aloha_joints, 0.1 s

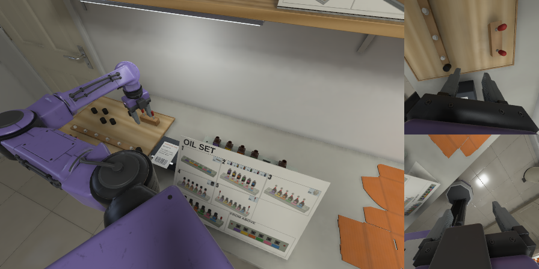R joints 163 76 57 130 1 -140 109, 310 -280 1242, 0 0 -100, 0 -100 0, 94. L joints 88 126 86 102 -58 -102 -73, 219 656 1003, 0 -1 -100, 99 16 0, 50. Torso joints 826. Base. Head 53 50. Camera 96 62 1538, 39 51 -77, 80 -60 0
[1.530, 2.195, 1.505, 1.788, -1.012, -1.774, -1.271, 0.53, 2.836, 1.332, 0.994, 2.270, 0.013, -2.441, 1.905, 1.00, 0.826, 0.000, 0.000, 0.000, 0.926, 0.872]

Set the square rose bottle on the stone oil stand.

[1.519, 2.257, 1.501, 1.596, -0.995, -1.766, -1.255, 0.53, 2.837, 1.332, 0.994, 2.271, 0.013, -2.441, 1.905, 1.00, 0.826, 0.000, 0.000, 0.000, 0.925, 0.872]
